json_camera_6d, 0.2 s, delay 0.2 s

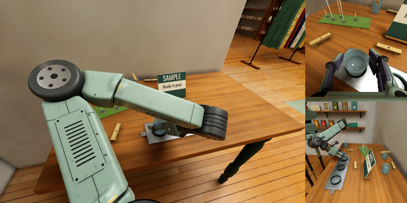R 24 87 522, -51 13 85, 76 -41 51, 69. Base. Camera 1289, 0 -78 -63
{"arm": {"position": [0.024, 0.087, 0.522], "rotation": [-0.416, -0.902, -0.113, 0.755, -0.412, 0.510], "gripper": 0.069}, "base": [0.000, 0.000, 0.000]}

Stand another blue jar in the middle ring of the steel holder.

{"arm": {"position": [0.024, 0.036, 0.481], "rotation": [-0.414, -0.905, -0.096, 0.768, -0.404, 0.497], "gripper": 0.078}, "base": [0.000, 0.000, 0.000]}
